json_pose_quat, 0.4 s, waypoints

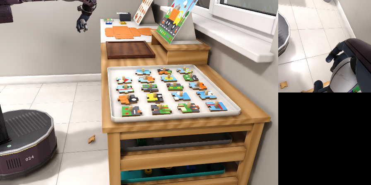R 486 -158 838, -8 -22 -97, -9 97 -22, 25, tips 14 14 93, 13 67 95, 5 36 62, -8 34 55, -18 33 50. Base. Camera -314 -1540 1161, 62 66 -43, 73 -68 2
{"arm": {"position": [0.486, -0.158, 0.838], "rotation": [0.044, 0.042, -0.992, 0.111], "gripper": 0.025, "thumb": [0.014, 0.014, 0.093], "index": [0.013, 0.067, 0.095], "middle": [0.005, 0.036, 0.062], "ring": [-0.008, 0.034, 0.055], "little": [-0.018, 0.033, 0.050]}, "base": [0.000, 0.000, 0.000]}

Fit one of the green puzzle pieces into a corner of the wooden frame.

{"arm": {"position": [0.460, -0.162, 0.787], "rotation": [0.026, -0.112, -0.991, 0.063], "gripper": 0.048, "thumb": [0.013, -0.002, 0.104], "index": [0.012, 0.082, 0.104]}}
